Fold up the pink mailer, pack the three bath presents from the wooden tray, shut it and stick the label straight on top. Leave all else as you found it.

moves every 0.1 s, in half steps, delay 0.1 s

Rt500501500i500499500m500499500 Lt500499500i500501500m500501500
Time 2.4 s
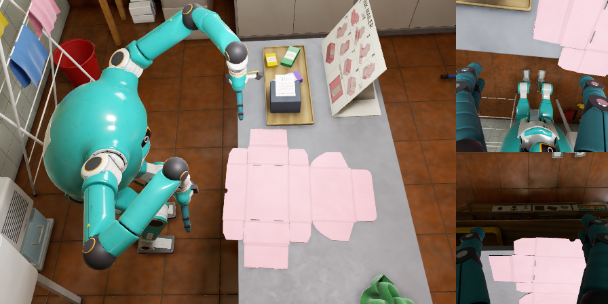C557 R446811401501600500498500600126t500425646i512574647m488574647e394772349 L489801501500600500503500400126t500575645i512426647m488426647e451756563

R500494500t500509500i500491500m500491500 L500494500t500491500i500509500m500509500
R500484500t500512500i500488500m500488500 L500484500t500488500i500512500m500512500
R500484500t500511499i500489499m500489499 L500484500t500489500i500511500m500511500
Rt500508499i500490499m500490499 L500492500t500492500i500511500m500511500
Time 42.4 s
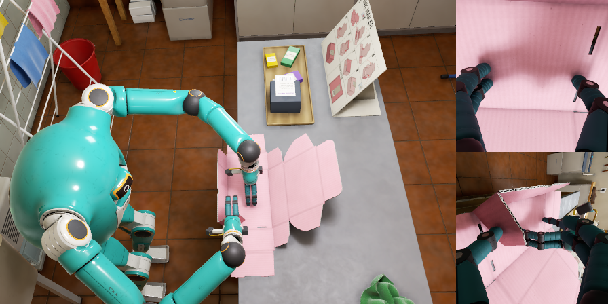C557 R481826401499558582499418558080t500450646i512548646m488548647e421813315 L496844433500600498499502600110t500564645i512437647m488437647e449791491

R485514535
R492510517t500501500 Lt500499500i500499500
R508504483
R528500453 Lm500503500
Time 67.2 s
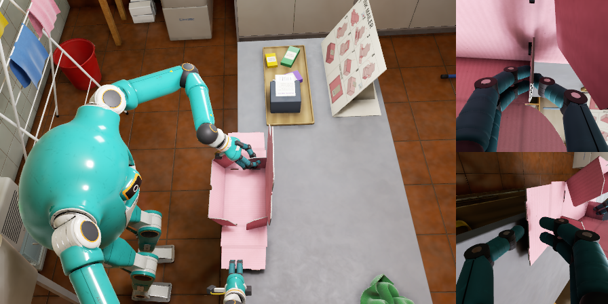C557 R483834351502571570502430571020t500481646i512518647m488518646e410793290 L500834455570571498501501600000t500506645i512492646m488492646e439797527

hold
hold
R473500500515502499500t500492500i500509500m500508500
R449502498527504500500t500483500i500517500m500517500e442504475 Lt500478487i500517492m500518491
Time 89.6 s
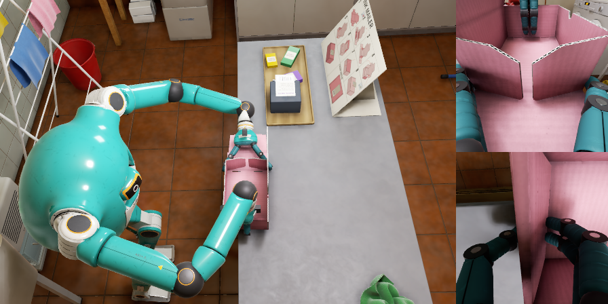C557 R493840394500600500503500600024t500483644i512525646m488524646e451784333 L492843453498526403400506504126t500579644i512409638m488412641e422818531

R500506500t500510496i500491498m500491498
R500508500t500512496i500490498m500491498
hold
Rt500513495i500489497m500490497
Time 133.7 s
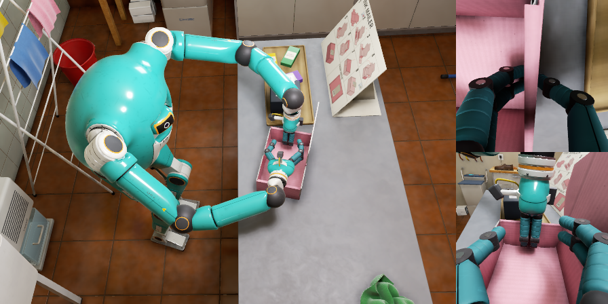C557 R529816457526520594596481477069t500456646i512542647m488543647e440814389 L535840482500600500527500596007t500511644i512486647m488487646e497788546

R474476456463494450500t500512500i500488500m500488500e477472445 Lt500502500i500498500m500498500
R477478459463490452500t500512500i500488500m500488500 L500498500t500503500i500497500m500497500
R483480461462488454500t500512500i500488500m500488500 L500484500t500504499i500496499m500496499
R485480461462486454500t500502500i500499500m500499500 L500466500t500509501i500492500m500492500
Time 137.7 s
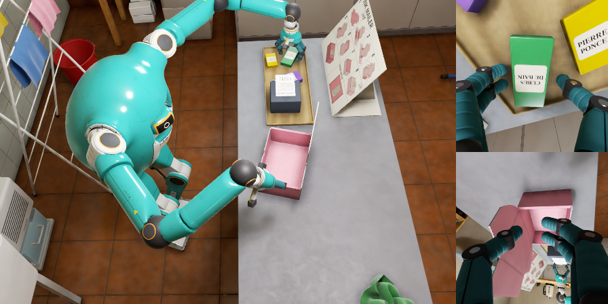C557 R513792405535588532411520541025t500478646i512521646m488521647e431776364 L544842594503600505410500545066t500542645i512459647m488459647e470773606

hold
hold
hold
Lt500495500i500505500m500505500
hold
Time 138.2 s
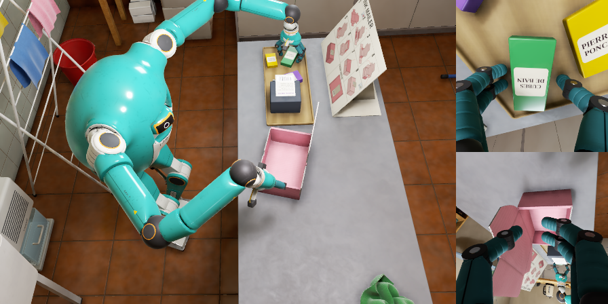C557 R513792405535588532411520541025t500478646i512521646m488521647e431776364 L544842594503600505410501545065t500541645i512459646m488459647e470773606

Lt500495500i500505500m500505500
Lt500495500i500505500m500505500
Lt500495500m500505500
Lt500495500i500500501m500505500
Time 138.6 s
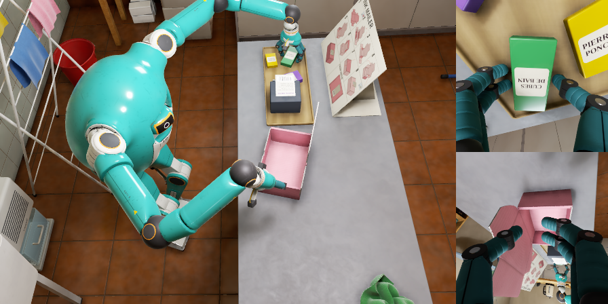C557 R513792405535588532411520541025t500478646i512521646m488521647e431776364 L545842594503600505410501544054t500535646i512461646m488466647e470773606

Lt500495500m500505500
Lt500495500m500505500
Lt500498500i500502500m500502500
Lt500495499i500506500m500505499
Lt500490497i500509499m500508498
Lt500489497i500510499m500509498
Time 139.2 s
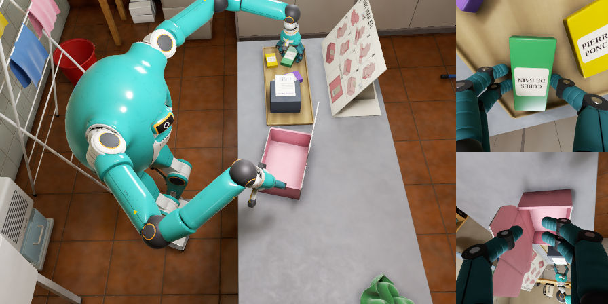C557 R513792405535588532411520541025t500478646i512521646m488521647e431776364 L545842594503600505410501545050t500531646i512461647m488468647e470773606

Lt500489497i500509499m500511498
L498504500t500489498i500505500m500513498
hold
R500500500
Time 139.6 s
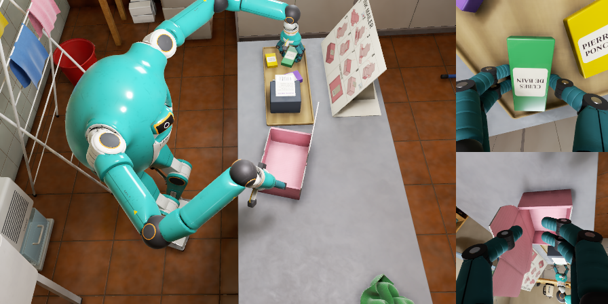C557 R513792405535588532411520541025t500478646i512521646m488521647e431776364 L544842594503600505410501544045t500529645i512466646m488468647e470773606

hold
L500492498
L501470494
L515446475500504500500
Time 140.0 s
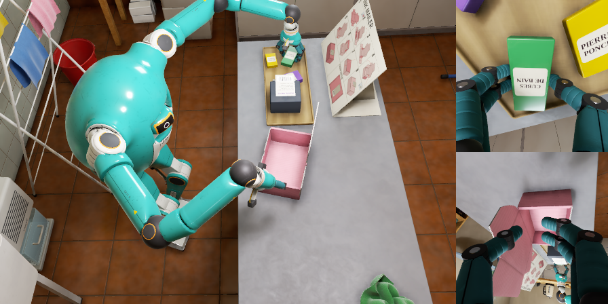C557 R513792405535588532411520541025t500478646i512521646m488521647e431776364 L545840594503600505410500545045t500529645i512466646m488468647e470773606

L529434448500510500500
L537436427500514502500
L535442418500516502500
L527446410500520500500
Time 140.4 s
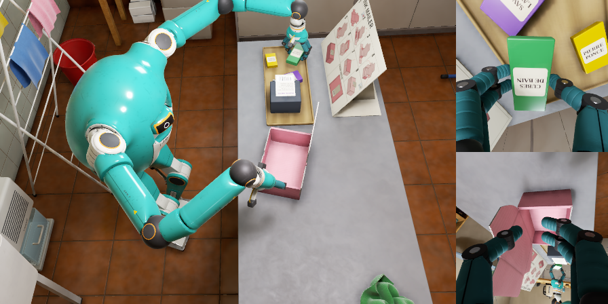C557 R513792405535588532411520541025t500478646i512521646m488521647e431776364 L551826579503600504415500553045t500529645i512466646m488468647e478772598

L519452406500522500500
L512458402500522500500e534488455
L505464398500524500500
L497472396498526500500
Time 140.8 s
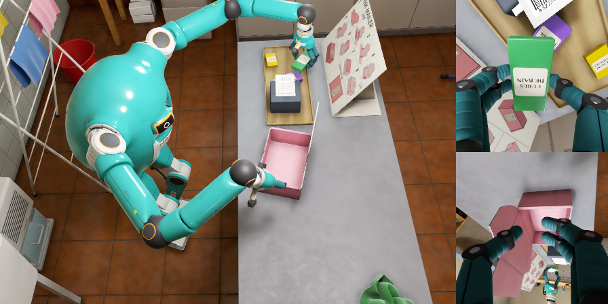C557 R513792405535588532411520541025t500478646i512521646m488521647e431776364 L554817558503600504425500566045t500529645i512466646m488468647e486770589

L491478395498526500500
L485484395500526500500
L478490396500528500500
L477494395498530500500
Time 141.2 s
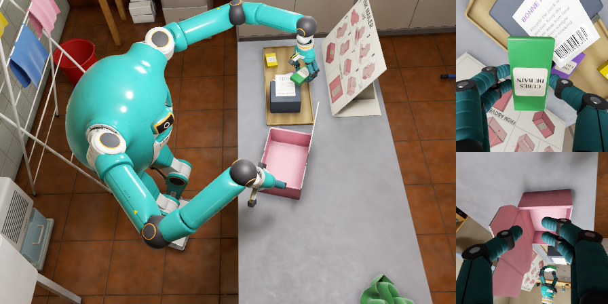C557 R513792405535588532411520541025t500478646i512521646m488521647e431776364 L551813536504600502440501580045t500529645i512466646m488468647e491770579

L474498397498530500500e519500455
L470502398500530500500
L467504399500530500500
L468508397500532500500
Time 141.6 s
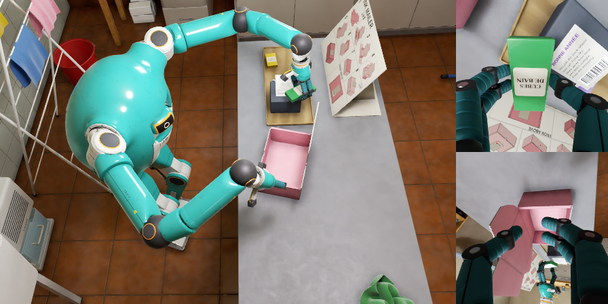C557 R513792405535588532411520541025t500478646i512521646m488521647e431776364 L544814513505600501459501591045t500529645i512466646m488468647e495771569

L468508397500532500500
L469510400500532500500
L468512397498534500500
L468512397498534500500
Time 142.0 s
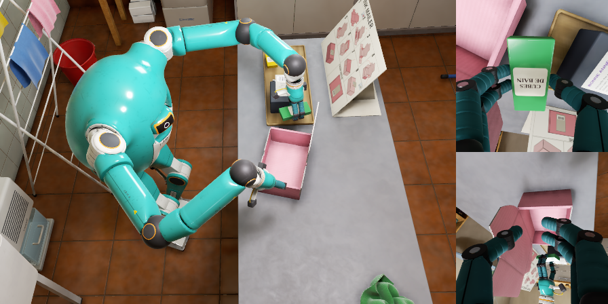C557 R513792405535588532411520541025t500478646i512521646m488521647e431776364 L537816491505600500483501599045t500529645i512466646m488468647e498774554

L469512400500534500500e506498425
L472512398500536498500
L474512397500536498500
L475514401500536498500
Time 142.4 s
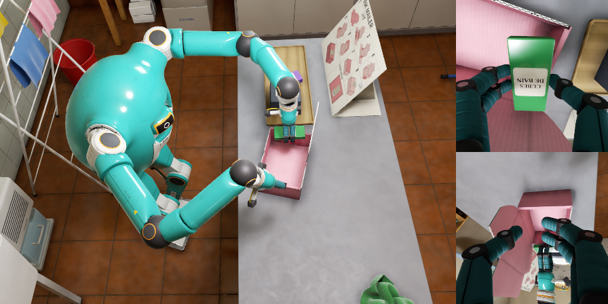C557 R513792405535588532411520541025t500478646i512521646m488521647e431776364 L531819469506600499510501600045t500529645i512466646m488468647e498773537

L479520408500534500500
L486536433500524500500
L494560468
L500574494
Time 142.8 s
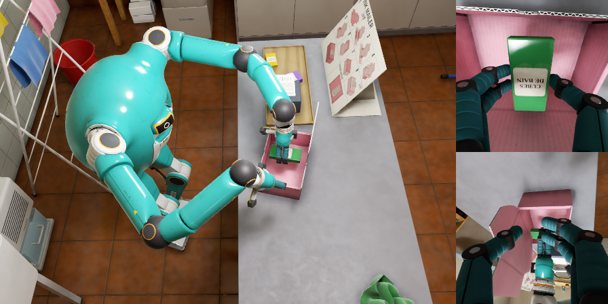C557 R512792405535588532411520541025t500478646i512521646m488521647e431776364 L528827455505600499527500596045t500529645i512466646m488468647e496777524

L501578502498500500500
L500566500
L500548500
L500526500
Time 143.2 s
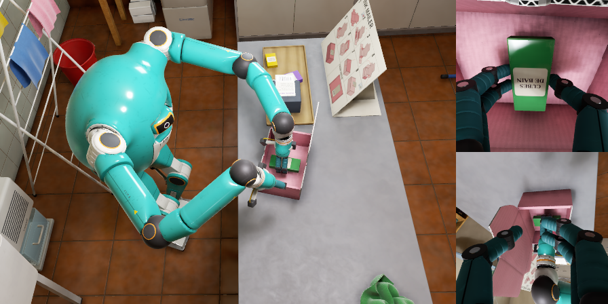C557 R513792405535588532411520541025t500478646i512521646m488521647e431776364 L528841455506600498527500596045t500529645i512466646m488468647e495784524

L500512502
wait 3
Lt500495499i500502500m500507499
Lt500501500i500501500m500501500
Lt500501500i500498500m500499500
Lt500502500i500497500m500497500
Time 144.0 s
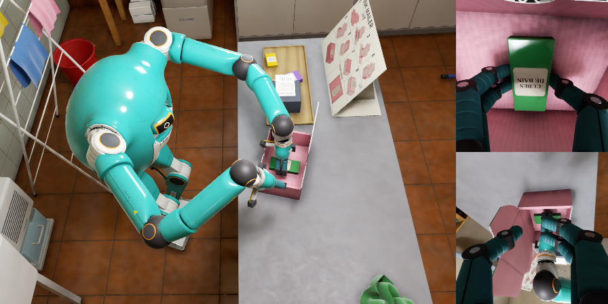C557 R513792405535588532411520541025t500478646i512521646m488521647e431776364 L528842455506600498527501596047t500531646i512466647m488467647e495785525

Lt500503500i500495500m500496500
Lt500510500i500492500m500492500
Lt500511500i500493500
Li500497500
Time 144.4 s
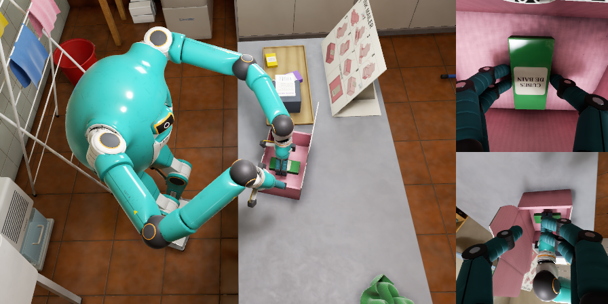C557 R513792405535588532411520541025t500478646i512521646m488521647e431776364 L528842455506600498527501596060t500537646i512460647m488461647e495785525

hold
hold
L497482503e505484503
L494446509500498500500
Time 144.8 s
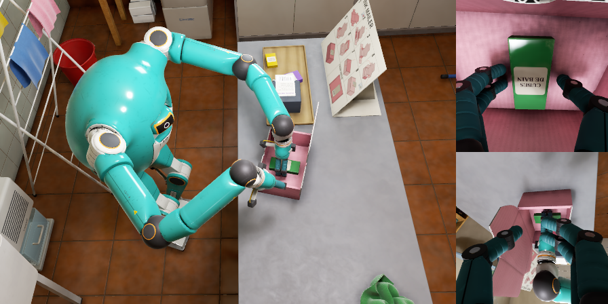C557 R513792405535588532411520541025t500478646i512521646m488521647e431776364 L527841455506600498527500596068t500543646i512458647m488458647e495784525

L483424527500490500500
L469426552500480502500
R500500500 L463432573499470504500
L467436583499464504500
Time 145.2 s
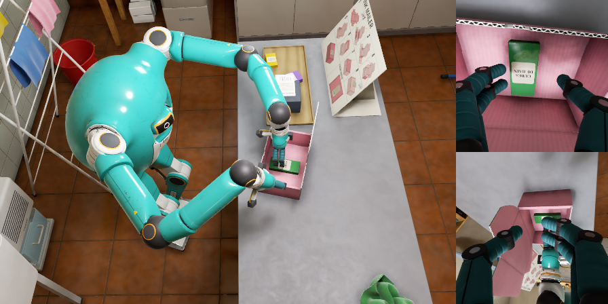C557 R513792405535588532411520541025t500478646i512521646m488521647e431776364 L523827463506600498517501599068t500543646i512458647m488458647e498778537

L477438585499458504500e504462585
L488440592499452504500e499450588
L501444595499444504500e493454587
L515454597499438506500e488454583
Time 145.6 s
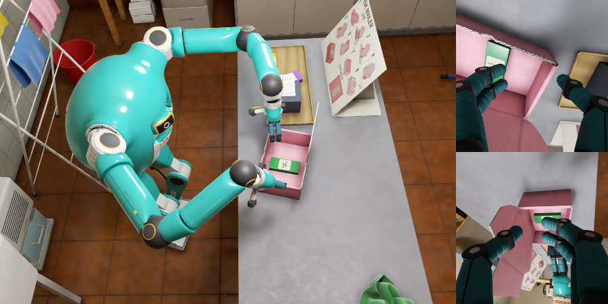C557 R513792405535588532411520541025t500478646i512521646m488521647e431776364 L519814482505600498485503599068t500543646i512458647m488458647e498770556

L530462596499432506500e483458578
L542470595499426506500e479472569
L551480593499418506500
L558492591499414506500
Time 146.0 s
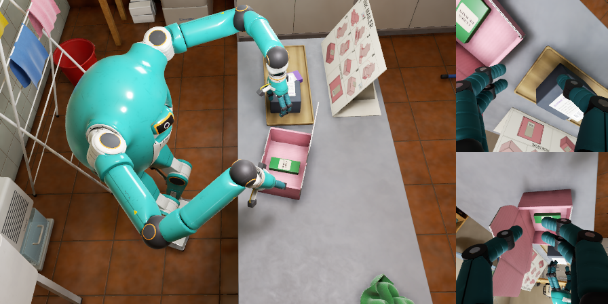C557 R513792405535588532411520541025t500478646i512521646m488521647e431776364 L526806502502600498437503577068t500543646i512458647m488458647e494763571

L563502588501412504500
L562506583501410504500
L559512578501408504500
L555518576501408502500
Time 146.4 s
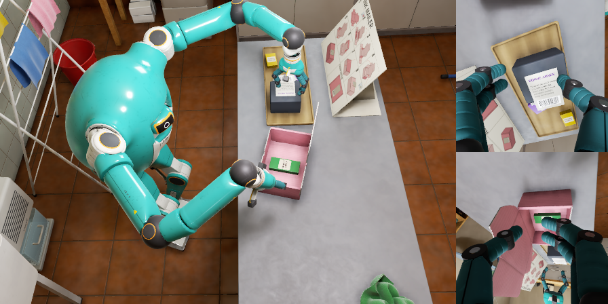C557 R513792405535588532411520541025t500478646i512521646m488521647e431776364 L539806521499600498402499521068t500543646i512458647m488458647e492764577

L551522570503408503500e495500511
L543526568503408503500e495500511
L534526564503410503500e495504513
L526528562503410503500
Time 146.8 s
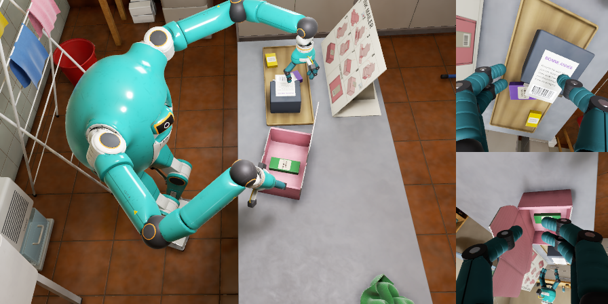C557 R513792405535588532411520541025t500478646i512521646m488521647e431776364 L549811536497600498411496455068t500543646i512458647m488458647e491764580

L518530560503408503500
L510528560504406501500
L500532560505408503500
L490530557505410503500
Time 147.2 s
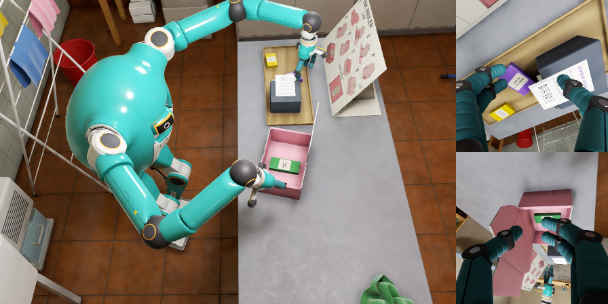C557 R513792405535588532411520541025t500478646i512521646m488521647e431776364 L553818549496600498460496408068t500543646i512458647m488458647e488767584

L482530557505408503500
L472530555505408503500e468496546
L473524543503428503500
L485510521502466500500
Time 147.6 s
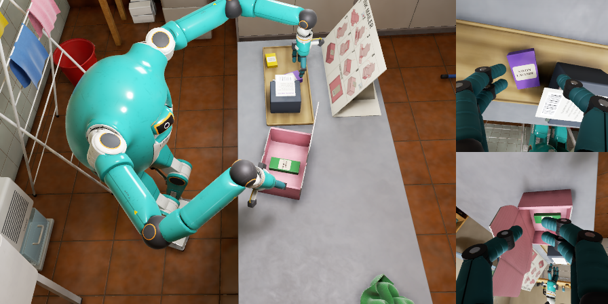C557 R513792405535588532411520541025t500478646i512521646m488521647e431776364 L548824561495600498525499403068t500543646i512458647m488458647e483767593

hold
hold
hold
L502530499
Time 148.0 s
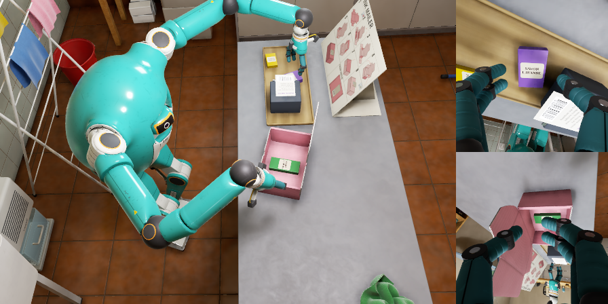C557 R513792405535588532411520541025t500478646i512521646m488521647e431776364 L547825563495600498533500406068t500543646i512458647m488458647e482767594

L504558499
L504568499
L504558501
L502548500
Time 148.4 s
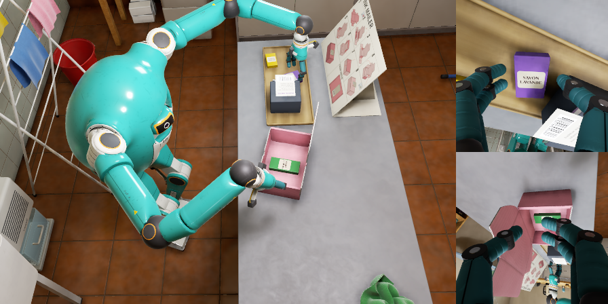C557 R513792405535588532411520541025t500478646i512521646m488521647e431776364 L548836562494600498533500406068t500543646i512458647m488458647e483773593

L500536500
L500520498
hold
L500504500
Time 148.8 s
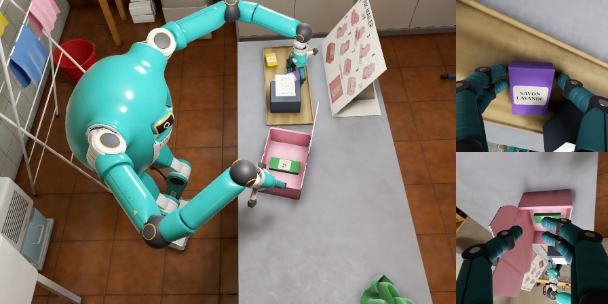C557 R512792405535588532411520541025t500478646i512521646m488521647e431776364 L548842562495600498533500406068t500543646i512458646m488458647e483775593

hold
Lt500496500i500505500m500504499
Lt500495500
Lt500495500m500505500
Lt500495500i500505500m500505500
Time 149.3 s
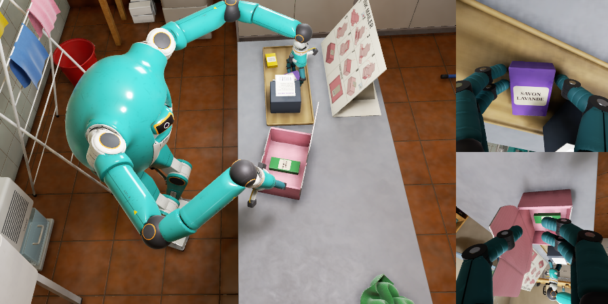C557 R512792405535588532411520541025t500478646i512521646m488521647e431776364 L548842563495600499533500406062t500539646i512459646m488462646e483775593

Lt500495500m500505500
Lt500495500m500505500
L500502498t500495500i500500501m500505500
Lt500498500i500503501m500502500
Lt500494498i500506500m500505499
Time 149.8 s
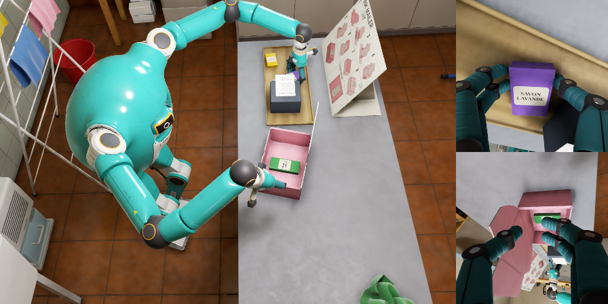C557 R512792405535588532411520541025t500478646i512521646m488521647e431776364 L548842563495600498533500406055t500534646i512459646m488465647e483775593

Lt500490497i500510499m500509498
Lt500490497i500510499
Lt500490498i500509500m500512498
Lt500490498i500506500m500513498
hold
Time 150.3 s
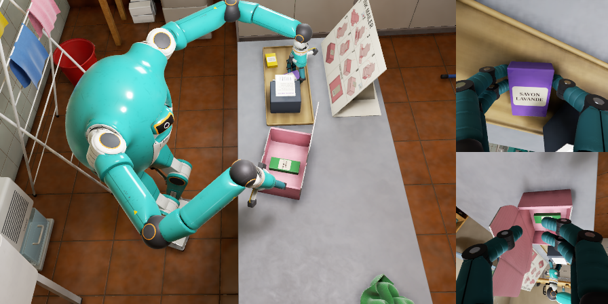C557 R512792405535588532411520541025t500478646i512521646m488521647e431776364 L548842563495600499533500406051t500532645i512464646m488465647e483775593

hold
L503490511
L504474524
L506450526
L505434522
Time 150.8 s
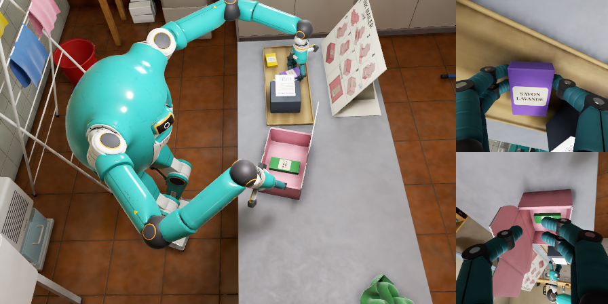C557 R513792405535588532411520541025t500478646i512521646m488521647e431776364 L549837566495600498533500406050t500533645i512465646m488466647e482773594

L502426517
L500426506500506502500
L494436474498534500500e503474495
L485454435497566497500e507478489
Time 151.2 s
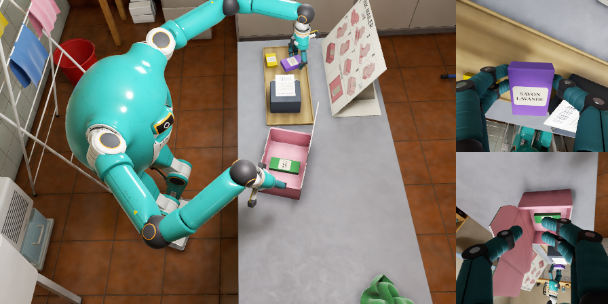C557 R513792405535588532411520541025t500478646i512521646m488521647e431776364 L549822566495600497523499403050t500533645i512465646m488466647e482767594

L480468415497582497500
L480472406497588497500
L478478406497590497500
L478480404497590495500
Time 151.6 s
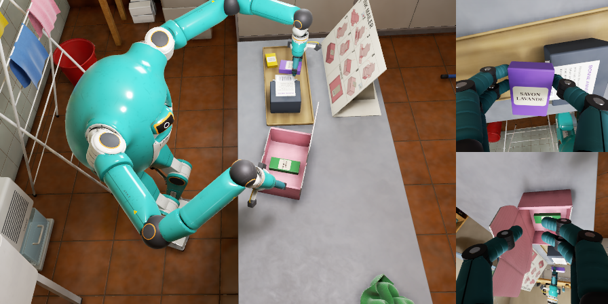C557 R513792405535588532411520541025t500478646i512521646m488521647e431776364 L544816547496600498460497408050t500533645i512465646m488466647e485765589

L480484406497590495500
L478486406497590497500e524498461
L478490406497590497500e523496458
L478492406497590497500
